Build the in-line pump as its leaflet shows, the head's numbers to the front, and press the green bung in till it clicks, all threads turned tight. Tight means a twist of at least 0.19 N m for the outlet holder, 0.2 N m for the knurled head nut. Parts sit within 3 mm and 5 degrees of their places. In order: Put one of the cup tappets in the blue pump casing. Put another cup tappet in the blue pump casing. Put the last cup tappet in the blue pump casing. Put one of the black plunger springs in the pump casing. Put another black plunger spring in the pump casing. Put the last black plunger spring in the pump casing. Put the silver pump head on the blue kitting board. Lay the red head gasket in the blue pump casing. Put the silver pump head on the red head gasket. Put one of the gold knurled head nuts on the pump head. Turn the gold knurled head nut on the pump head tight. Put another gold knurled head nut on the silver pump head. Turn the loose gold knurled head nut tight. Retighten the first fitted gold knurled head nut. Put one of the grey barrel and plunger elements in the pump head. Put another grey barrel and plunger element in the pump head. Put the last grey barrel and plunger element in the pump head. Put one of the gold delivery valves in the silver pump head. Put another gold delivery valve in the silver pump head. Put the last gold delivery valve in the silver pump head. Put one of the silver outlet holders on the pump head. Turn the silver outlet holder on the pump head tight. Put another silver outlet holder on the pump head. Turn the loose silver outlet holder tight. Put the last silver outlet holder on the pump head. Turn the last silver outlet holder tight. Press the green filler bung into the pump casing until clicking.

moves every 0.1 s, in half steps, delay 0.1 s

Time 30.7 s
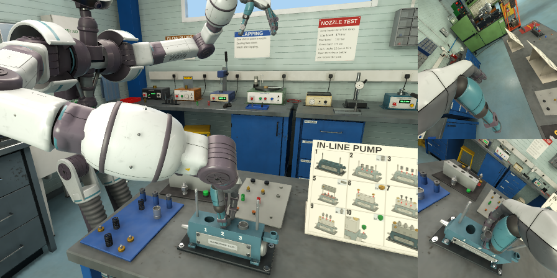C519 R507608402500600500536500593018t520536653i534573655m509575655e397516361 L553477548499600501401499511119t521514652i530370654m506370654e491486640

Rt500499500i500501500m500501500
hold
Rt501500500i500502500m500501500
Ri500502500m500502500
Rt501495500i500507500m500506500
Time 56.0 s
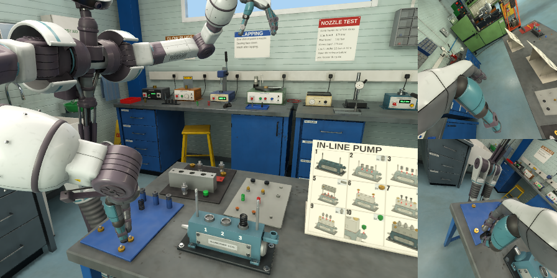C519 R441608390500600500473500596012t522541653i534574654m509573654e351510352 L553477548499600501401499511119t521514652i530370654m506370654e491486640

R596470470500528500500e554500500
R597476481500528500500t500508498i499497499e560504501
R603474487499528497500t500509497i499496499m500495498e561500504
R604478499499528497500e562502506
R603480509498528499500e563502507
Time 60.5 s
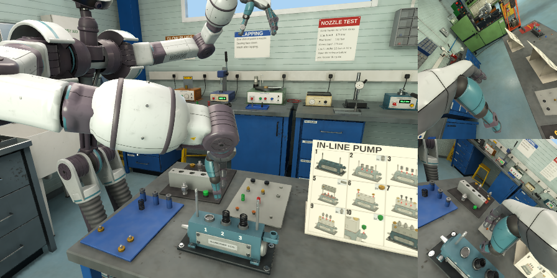C519 R502593419503600503508497600041t521527654i534589655m509589655e398511361 L553477548499600501401499511119t521514652i530370654m506370654e491486640

R458504575499462502500e522504509
R451506571499462502500e520504510
R443514568501462503500e518506509
R443510563501462503500e516504508
R437516558499462502500e514508507
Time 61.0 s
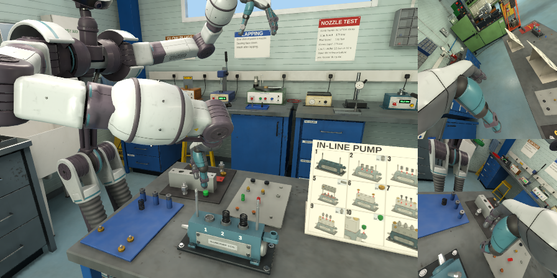C519 R488595437502600503473498596041t521527654i534589655m509589655e403512363 L553476548499600501401499511119t521514652i530370654m506370654e491486640

R434518552499462502500e511508505
R429518543499462502500e507506504
R427520539499462502500e505506503
R423522533499462502500e504508502
R421522528499462502500e500508500
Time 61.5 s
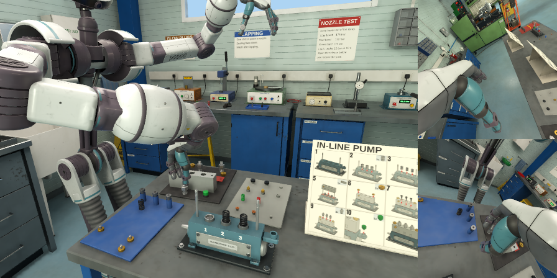C519 R469600450501600502441499581041t521527654i534589655m509589655e405513364 L553477548499600501401499511119t521514652i530370654m506370654e491486640

R419524522499462502500e497508501
R419524515499462502500e496508500
R419524509499462502500e494508499
R417528505499462502500e492512498
R420528498497462501500e490510497
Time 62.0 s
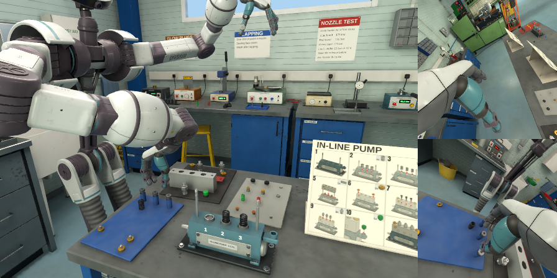C519 R447607453500600501416500554041t521527654i534589655m509589655e404515364 L553477548499600501401499511119t521514652i530370654m506370654e491486640

R425530494497466501500e488510496
R447532494499480502500e490512497
R471528495
R488516496
hold
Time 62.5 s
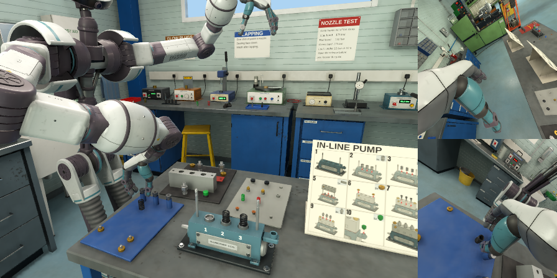C519 R432615452500600500407500537041t521527654i534589655m509589655e400519362 L553477548499600501401499511119t521514652i530370654m506370654e491486640

R502500501500500500500
hold
hold
hold
R498520499t500506500i500496500m500496500
R498540499t500507500i500494500m500495500
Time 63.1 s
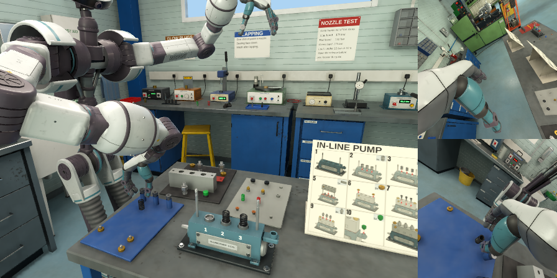C519 R433615452500600500407500537041t521527654i534589655m509589655e400519363 L553477548499600501401499511119t521514652i530370654m506370654e491486640

R498546499t500507500i500494500m500495500
R500538500t500505500i500494500m500495500
R500522500t500505500i500494500m500495500
Rt500505500i500494500m500495500
Rt500505500i500494500m500495500
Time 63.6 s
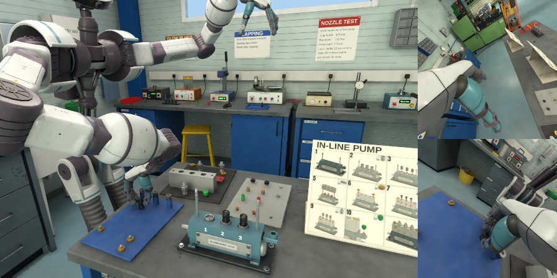C519 R432624452500600500407500537023t521537654i534580655m509581655e401524364 L553477548499600501401499511119t521514652i530370654m506370654e491486640

Rt500505500i500494500m500495500
Rt500506500i500494500m500495500
Rt500501500i500499500m500495500
Rt500504498i499497499m500499499
Rt501508497i499496498m500499498
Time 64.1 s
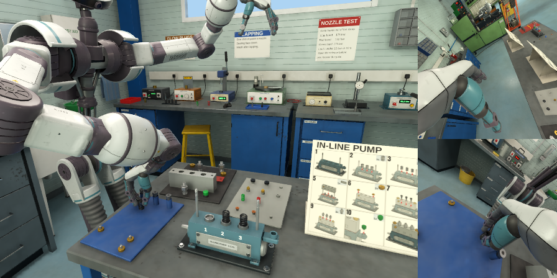C519 R432624452500600500407500537013t521540654i534573655m509574655e401524364 L553477548499600501401499511119t521514652i530370654m506370654e491486640

Rt501512496i499495498m500497498
Ri499495498
Ri499494498
hold
hold
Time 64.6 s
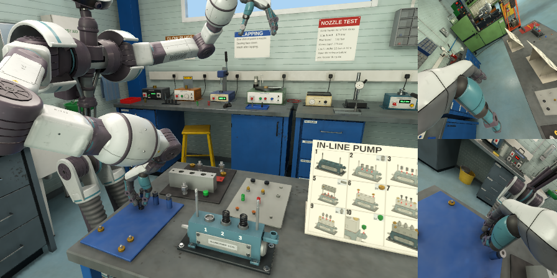C519 R432624452500600500407500537011t521543653i534573655m509575654e401524364 L553477548499600501401499511119t521514652i530370654m506370654e491486640

R504478500500502500500
R512456499500506500500e496472494
R528438494500520500500e489464490
R543432490500532500500e484464487
R552434486500536500500
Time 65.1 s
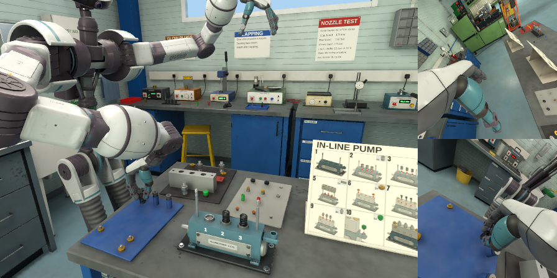C519 R435616451500600500410500543011t521543653i534573655m509575654e399519363 L553476548500600500401500511119t521514652i530370654m506370654e491486640

R559436480500536500500
R561438477502538501500
R562440475502538501500
R563442473501536498500e486470493
R563444469501536498500e487470494
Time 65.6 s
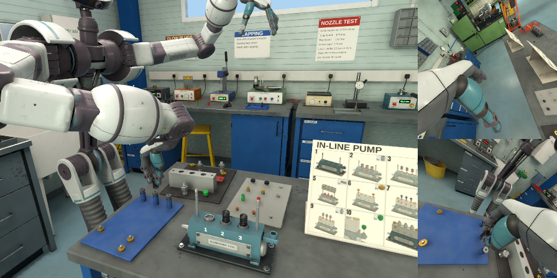C519 R451599446499600500430500571011t521543653i534573655m509575654e395512359 L553477548499600501401499511119t521514652i530370654m506370654e491486640

R561448463500538500500e486476493
R560452461500538500500e486482493
R562452457501536498500e487480495
R564454454501536498500e488480496
R561460450500538500500e488484496
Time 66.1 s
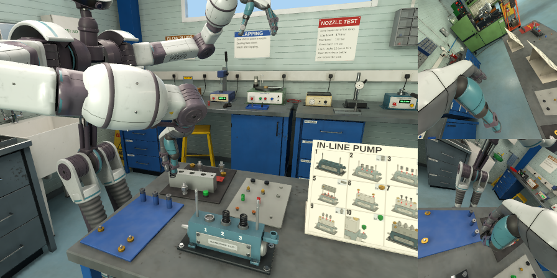C519 R470583436500600500461500592011t521543653i534573655m509575654e391504358 L553476548500600501401499511119t521514652i530370654m506370654e491486640

R560468447498538499500e490488497
R561472441499536497500e490488497
R558482438501536498500e492492498
R554500433500536500500e493500496
R550516431498536499500e493506496
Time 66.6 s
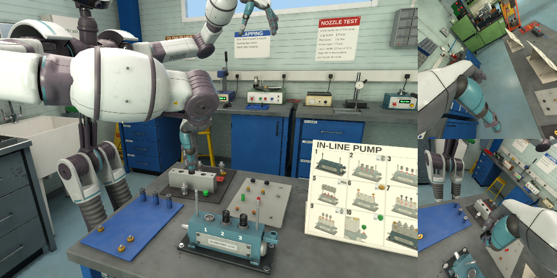C519 R485576422499600501492499600011t521543653i534573655m509575654e389502357 L553477548499600501401499511119t521514652i530370654m506370654e491486640

R540540438498536499500e490514497
R532558449499538497500e486518497
R520574465499538497500e483524498
R509582478499534497500e483528498
R504570488499522497500e489524499
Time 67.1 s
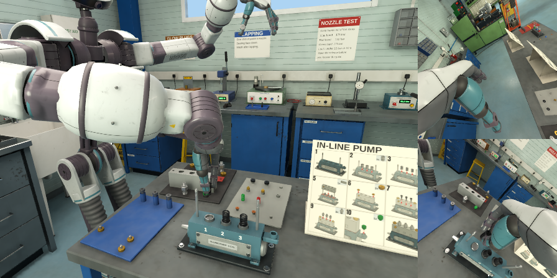C519 R495588408499600501526500596011t521543653i534573655m509575654e388506357 L553477548499600501401499511119t521514652i530370654m506370654e491486640

R500554496499510497500
R500532500t501509498m499495498
R499510502498500499500
R499500502
hold
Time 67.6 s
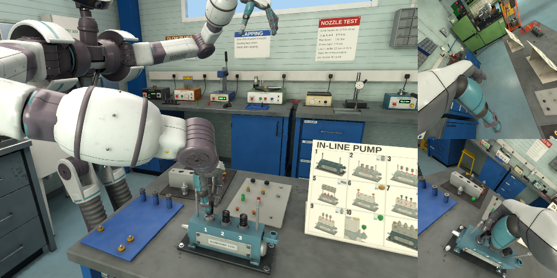C519 R496599406500600500536500593011t521542653i534573655m509574654e386510357 L553477548499600501401499511119t521514652i530370654m506370654e491486640

hold
hold
R496508498505500494500
R494514495508500488500
R494518495507500490500
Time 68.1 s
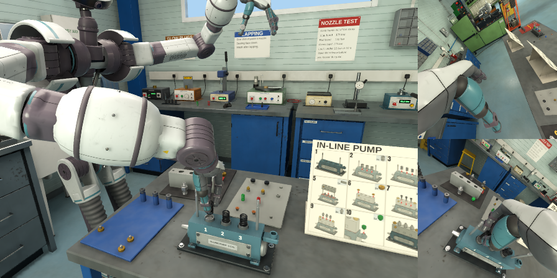C519 R496600406502600501536498593011t521542653i534573655m508574654e385511357 L553477548499600501401499511119t521514652i530370654m506370654e491486640

R497514496
R498514499501500498500
R500514500
hold
hold
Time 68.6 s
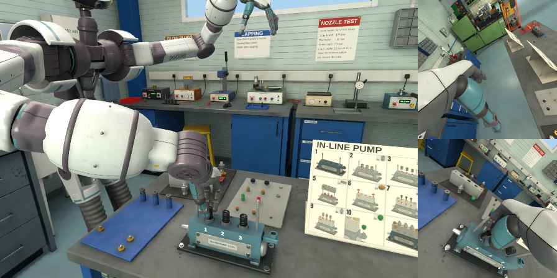C519 R495604406506600505536493593011t521542653i534572655m508574654e383514356 L553477548499600501401499511119t521514652i530370654m506370654e491486640

R500500500
hold
Rt501507498i499496499m500497499
Rt500502500i500499500m500499500
R500498500t500499500i500501500m500501500
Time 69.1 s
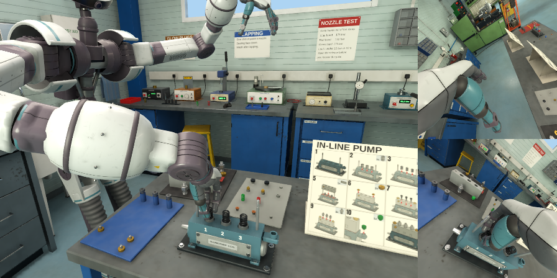C519 R495604406506600505536493593011t521542653i534573655m508574654e383514356 L553477548499600501401499511119t521514652i530370654m506370654e491486640

hold
Rt500499500i500501500m500501500
Ri500501500m500501500
R500496500t500497500i500503500m500503500
R500482500t500494500i500507500m500507500
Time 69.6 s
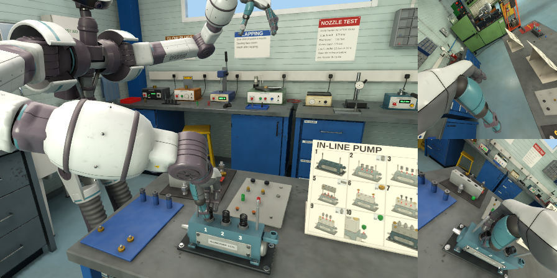C519 R495604406506600505536493593015t521540654i535574655m508576654e383514356 L553477548499600501401499511119t521514652i530370654m506370654e491486640

R500468500i499506500
R500462500m500503500e496480496
R500466500m501499500e497480496
R502478501
Rm500499500
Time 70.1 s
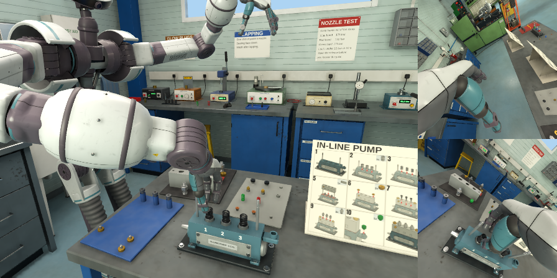C519 R495597406506600505536493593027t521534654i534581655m509582654e381511355 L553477548499600501401499511119t521514652i530370654m506370654e491486640

hold
hold
R499476502i500501500m500501500
R498454508t500496500i500504500m500504500
R495440529t500493500i500508500m500508500
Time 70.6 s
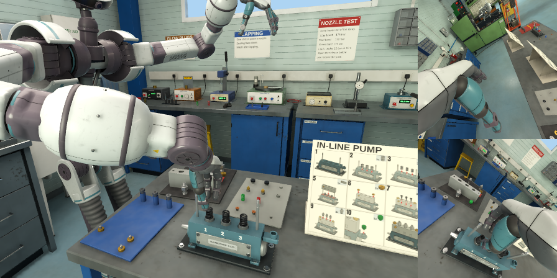C519 R495592406506600505536493593027t521534654i534582655m509582654e380509355 L553477548499600501401499511119t521514652i530370654m506370654e491486640

R492440552499498502500t500490500i500510500m500510500e499470497
R488452577t501489500i500511500m500511500e507472499
R485472596498498504500t501491500i500508500m500508500e514480503
R482496607m500505500e522490505
R484504608e529494508
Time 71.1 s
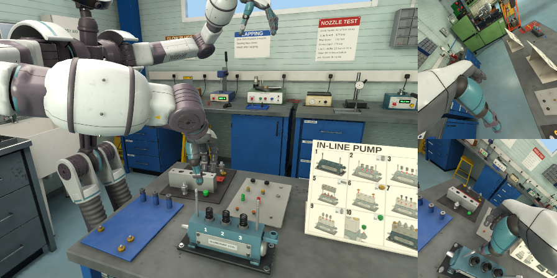C519 R492581424505600503535496594056t522520654i534596655m509596654e383503355 L553477548499600501401499511119t521514652i530370654m506370654e491486640

R482518607501498503500e536500509
R483522605499498502500e544502511
R483530605499498502500e549504514
R484534604499498502500e555506516
R485534602e559504521
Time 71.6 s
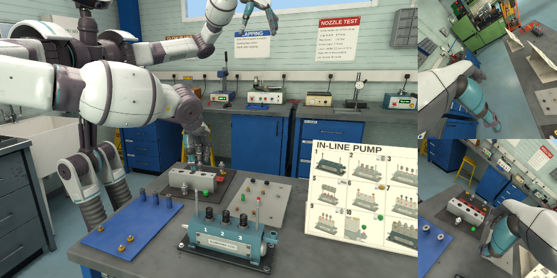C519 R487586450503600502534497594058t522519654i534597655m509597655e392503358 L553477548499600501401499511119t521514652i530370654m506370654e491486640

R481540600499498502500e563510525
R482542598499498502500e566514529
R485546597e569518532
R484552590499498502500e567524536
R486552580e561528535
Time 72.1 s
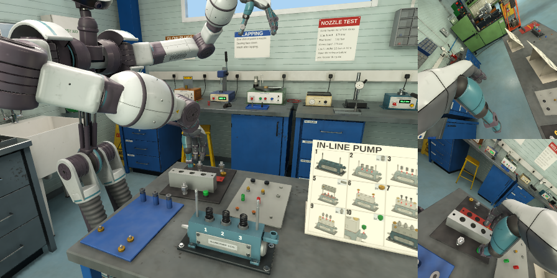C519 R482597477501600500533499594058t522519654i534597655m509597655e411505366 L553477548499600501401499511119t521514652i530370654m506370654e491486640

R493544555e540526527
R492540529
R497520510
hold
R498502499
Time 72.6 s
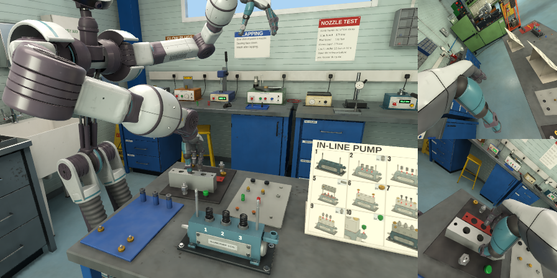C519 R479607490500600500532500595058t522519654i534597655m509597655e420512372 L553477548499600501401499511119t521514652i530370654m506370654e491486640

R498502499
hold
hold
R500514500
R498530499500498500500
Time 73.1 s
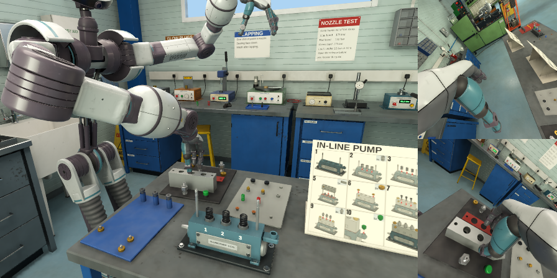C519 R479608490500600500532500595058t522519654i534597655m509597655e420512372 L553477548499600501401499511119t521514652i530370654m506370654e491486640

R496540498
R501540498
R500536500
R500528500
R500516500e505502503
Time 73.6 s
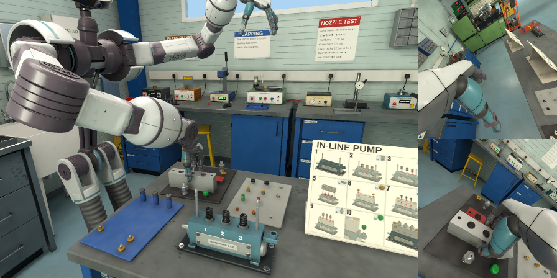C519 R479617490500600500531500595058t522519654i534597655m509597655e421518374 L553477548499600501401499511119t521514652i530370654m506370654e491486640

Re505496503
hold
hold
Rt500504500i500497500m500498500
R500498500t500507500i500494500m500495500
